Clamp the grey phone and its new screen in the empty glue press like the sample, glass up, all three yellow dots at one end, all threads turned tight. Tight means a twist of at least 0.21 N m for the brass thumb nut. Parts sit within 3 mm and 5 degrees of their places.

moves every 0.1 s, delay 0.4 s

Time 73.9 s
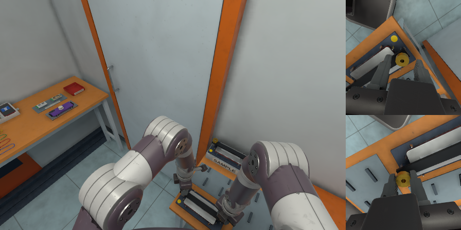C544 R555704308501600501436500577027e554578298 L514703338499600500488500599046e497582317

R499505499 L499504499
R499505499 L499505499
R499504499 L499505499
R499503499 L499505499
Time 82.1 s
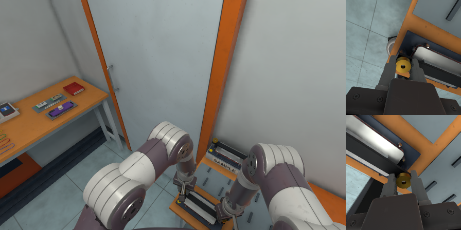C544 R555708309500600501600500508029e554582299 L515709337500600500588500452029e498587318

R498500497500556500500 L499499499500555500500
R498500498500555500500 L499499499500555500500
R498500498500556500500 L499499499500555500500
R498500499500556500500 L499499499500555500500
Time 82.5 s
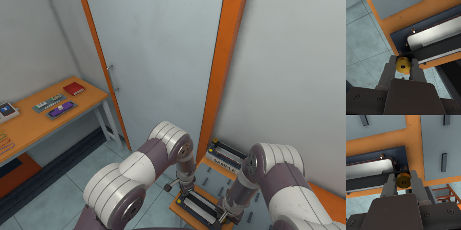C544 R555708309500600500574500433029e554582300 L514709337500600500526500403029e498587318

R498500499500556500500 L499499499500555500500
R497500500500557501500 L499499499500556500500
R498500500500556501500 L499499499500555500500
R498500501501556500500 L499499499500555500500
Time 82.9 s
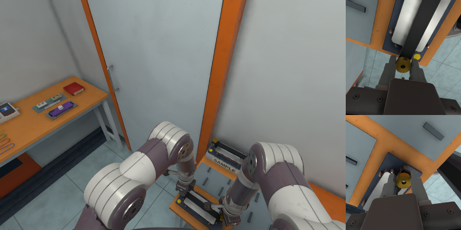C544 R556708309500600501493501400029e554582300 L515709338500600500440500420029e498587318

R498500501501556500500 L499499499500555500500
R499500501501552500500e499501496 L499499499500551500500
R499500502501533500500e499501497 L499499499500533500500
R499500502500513500500e499501498
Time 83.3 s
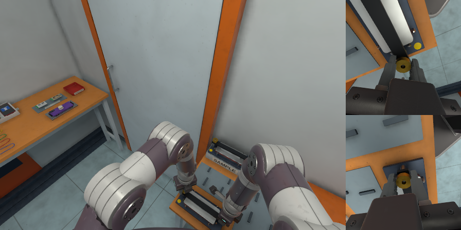C543 R555708309500600500429500429029e554583300 L515709338500600500402500479029e498587318

Re499501497
Re499501496
hold
hold
